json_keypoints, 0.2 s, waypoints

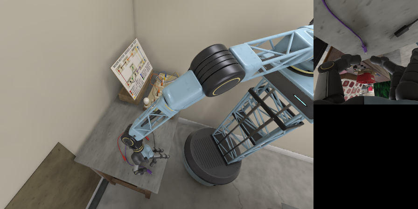R 759 129 852, -22 39 -89, -92 -39 6, 23, tips 0 -24 157, 30 124 157, 0 22 160, -30 124 157. Base. Camera 820 333 1732, -20 -58 -79, -96 26 6
{"arm": {"points": [786.3, 83.0, 959.6, 779.1, 137.6, 850.8, 739.9, 121.1, 853.5], "thumb": [0.0, -23.8, 157.4], "index": [30.3, 124.4, 157.0], "middle": [0.0, 22.1, 160.2], "ring": [-30.3, 124.4, 156.9]}, "base": [0.0, 0.0, 0.000]}

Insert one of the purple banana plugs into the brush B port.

{"arm": {"points": [788.5, 85.9, 951.2, 777.7, 139.8, 842.5, 739.4, 121.5, 845.5], "thumb": [0.0, -23.7, 157.5], "index": [30.3, 124.0, 157.4], "middle": [0.0, 22.4, 160.4], "ring": [-30.3, 124.5, 156.8]}}
